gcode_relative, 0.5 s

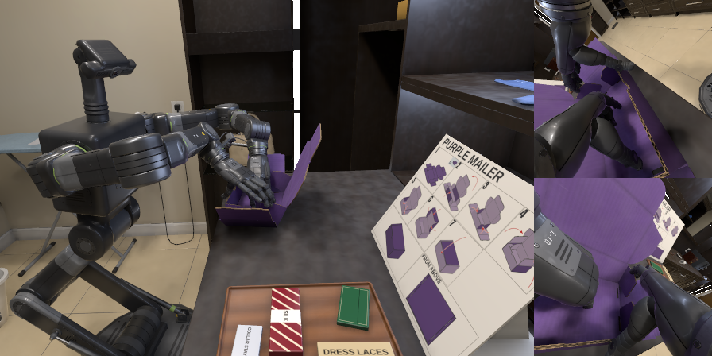R 479 -74 57, 12 -5 -99, 91 -39 13, 96, tips 15 -37 106, 21 130 107, 4 131 109, -13 131 105, -30 123 85. L 486 34 15, 10 0 -100, -1 100 0, 70, tips 15 13 123, 15 -101 125, 6 -44 75, -10 -40 66, -21 -39 60. Base. Camera 665 -903 484, -14 91 -39, 99 13 -4

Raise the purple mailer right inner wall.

T1 G91 G1 X-6.3 Y-0.3 Z2.1 A0.1 B0.2 C-0.4 S96.0
T1 M100 (thumb) -3.5 3.0 2.4
T1 M100 (index) -0.5 -5.1 3.2
T1 M100 (middle) 0.4 -4.0 2.6
T1 M100 (ring) 0.0 -8.1 6.5
T1 M100 (little) 2.7 -5.0 5.7
T2 G91 G1 X0.7 Y0.4 Z-0.4 A0.0 B0.0 C0.0 S55.3
